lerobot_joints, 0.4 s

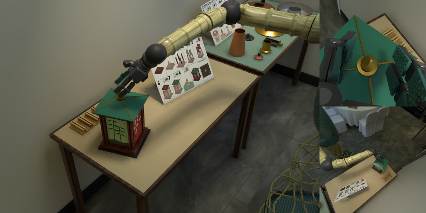R joints 91 27 85 80 55 57 57, 1027 -39 329, 69 10 -72, 15 -99 1, 56. Torso joints 726. Base. Camera 697 1172 1222, 10 -77 -63, -99 -12 -1
{"j1.pos": 90.6, "j2.pos": 26.7, "j3.pos": 84.8, "j4.pos": 79.9, "j5.pos": 55.3, "j6.pos": 56.6, "j7.pos": 56.5, "grip.pos": 50, "t1.pos": 726.2, "forward.pos": 0.0, "left.pos": 0.0, "turn_left.pos": 0.0}

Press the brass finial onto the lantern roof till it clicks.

{"j1.pos": 94.5, "j2.pos": 31.8, "j3.pos": 86.2, "j4.pos": 91.1, "j5.pos": 56.6, "j6.pos": 62.9, "j7.pos": 59.8, "grip.pos": 50, "t1.pos": 726.1, "forward.pos": -0.1, "left.pos": 0.0, "turn_left.pos": 0.0}
